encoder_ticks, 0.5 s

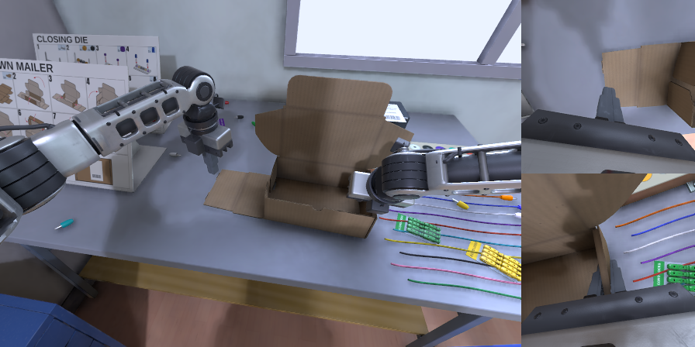R joints 98 45 -125 111 46 -58 97, 504 -224 33, 53 -10 -84, -20 -98 0, 9. L joints 72 23 -70 67 70 -93 12, 557 140 64, 3 -3 -100, -48 -88 1, 0. Torso joints 339. Base. Head 2 43. Camera 123 4 458, 73 3 -68, 4 -100 0
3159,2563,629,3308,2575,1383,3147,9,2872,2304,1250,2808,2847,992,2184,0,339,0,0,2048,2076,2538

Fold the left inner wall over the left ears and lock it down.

3157,2591,625,3300,2569,1416,3131,0,2839,2259,1234,2673,2817,1047,2299,0,341,0,0,2048,2077,2538
